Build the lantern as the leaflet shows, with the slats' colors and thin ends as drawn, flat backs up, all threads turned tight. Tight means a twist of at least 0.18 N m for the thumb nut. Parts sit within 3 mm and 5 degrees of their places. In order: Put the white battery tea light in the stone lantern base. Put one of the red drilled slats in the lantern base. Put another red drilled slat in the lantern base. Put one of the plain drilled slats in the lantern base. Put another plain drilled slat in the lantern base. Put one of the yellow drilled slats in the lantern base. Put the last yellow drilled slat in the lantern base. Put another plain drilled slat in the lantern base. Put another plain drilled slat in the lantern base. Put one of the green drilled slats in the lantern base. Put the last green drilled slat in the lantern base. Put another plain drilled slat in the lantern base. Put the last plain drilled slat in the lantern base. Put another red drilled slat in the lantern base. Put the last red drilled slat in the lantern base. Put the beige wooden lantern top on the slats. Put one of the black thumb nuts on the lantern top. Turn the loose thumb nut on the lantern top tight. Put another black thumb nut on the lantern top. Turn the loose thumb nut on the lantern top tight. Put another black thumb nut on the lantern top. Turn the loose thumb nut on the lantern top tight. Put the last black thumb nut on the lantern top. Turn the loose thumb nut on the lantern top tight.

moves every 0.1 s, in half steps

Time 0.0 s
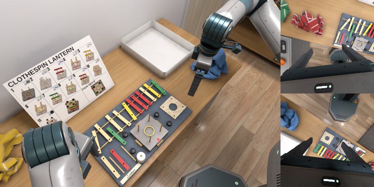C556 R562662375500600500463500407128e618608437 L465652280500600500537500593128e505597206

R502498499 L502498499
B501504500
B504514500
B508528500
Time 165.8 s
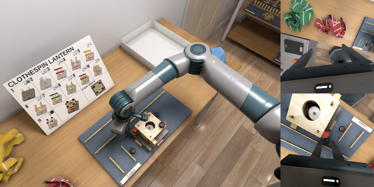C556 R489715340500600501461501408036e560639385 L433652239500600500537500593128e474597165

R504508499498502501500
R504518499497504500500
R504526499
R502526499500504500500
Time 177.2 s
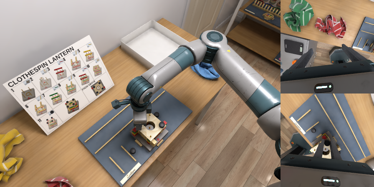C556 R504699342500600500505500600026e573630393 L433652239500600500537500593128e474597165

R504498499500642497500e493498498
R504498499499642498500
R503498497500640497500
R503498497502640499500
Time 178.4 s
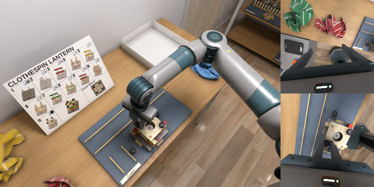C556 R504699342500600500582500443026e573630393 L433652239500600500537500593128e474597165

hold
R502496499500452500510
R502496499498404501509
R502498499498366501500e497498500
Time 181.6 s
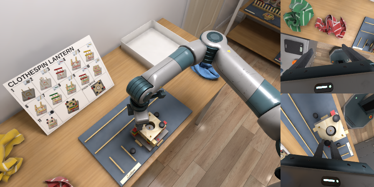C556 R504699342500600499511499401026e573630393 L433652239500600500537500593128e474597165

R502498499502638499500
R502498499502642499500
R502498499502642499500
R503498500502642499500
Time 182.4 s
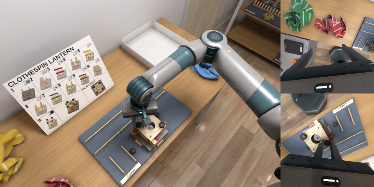C556 R504699342500600499401500486026e573630393 L433652239500600500537500593128e474597165

R503498500500640497500
R503498500500642497500e493496498
R503498500500642497500
R503498500502642499500
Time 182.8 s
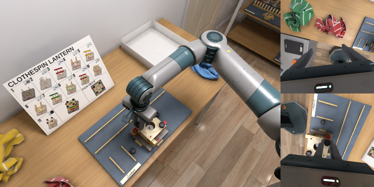C556 R504699342500600499429501571026e573630393 L433652239500600500537500593128e474597165

R503498500502642499500
R504498499500642500500
R504498499500642500500
R504498499502642499500e497498500
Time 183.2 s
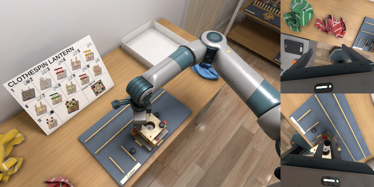C556 R504699342500600499504501600026e573631393 L433652239500600500537500593128e474597165

R504498499502642499500
R504498499500640497500
R504498499500640497500
R504498499500642497500e493498498
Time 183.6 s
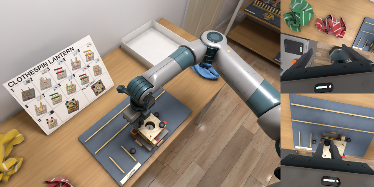C556 R504699342500600499576501565026e573631393 L433652239500600500537500593128e474597165

R504498499502642499500
R503498497502642499500
R503498497500642497500
R503498497500640497500
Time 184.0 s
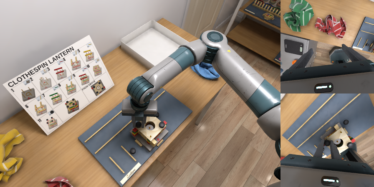C556 R504699342500600500599500487026e573630393 L433652239500600500537500593128e474597165

R503498497500608497500
R503498497499564498500
hold
hold
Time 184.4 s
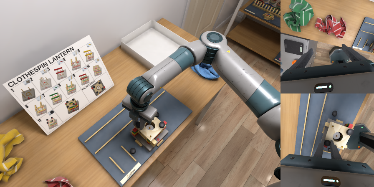C556 R504699342500600500582500442026e573631393 L433652239500600500537500593128e474597165

hold
R502498499500452500510e493492498
R502498499500404500509
R502498499500366500500
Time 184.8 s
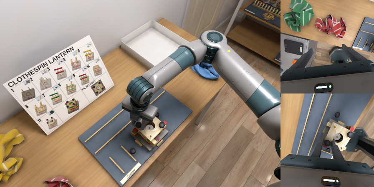C556 R504699342500600500592500461035e573630393 L433652239500600500537500593128e474597165

R503498497500356500500
R502498499498354501500
R502498499498354501500e496500498
R503498500498354501500
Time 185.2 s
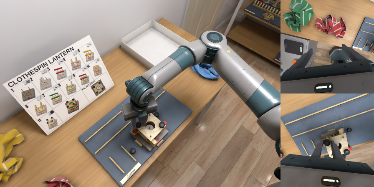C556 R504699342500600499590500543035e573631393 L433652239500600500537500593128e474597165

R502498499500354500500
R502498499500352500500
R502498499500352500500e492500496
R502498499498352501500
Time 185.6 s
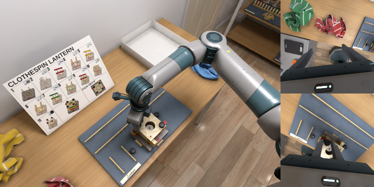C556 R504699342501600500526500597035e573631393 L433652239500600500537500593128e474597165

R502498499498354501500
R502498499498354501500
R503498500498354501500e496498498
R502498499498354501500
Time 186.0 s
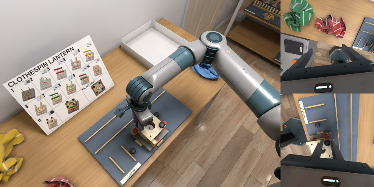C556 R504699342501600499444501583035e573631393 L433652239500600500537500593128e474597165

R502498499498354501500
R503498497498352501500
R502498499500352500500e497500500
R503498500501352502500
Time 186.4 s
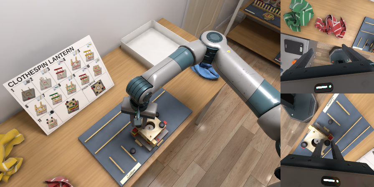C556 R504699342501600499401501511035e573631393 L433652239500600500537500593128e474597165

R502498499501354502500
R502498499498354501500
R502498499500354500500e497498500
R502498499500354500500
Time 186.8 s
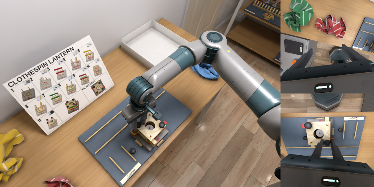C556 R504699342500600500420500441035e573631393 L433652239500600500537500593128e474597165

R502498499500354500500
R503498497500354500500
R502498499498360501500
R503498500498392501500
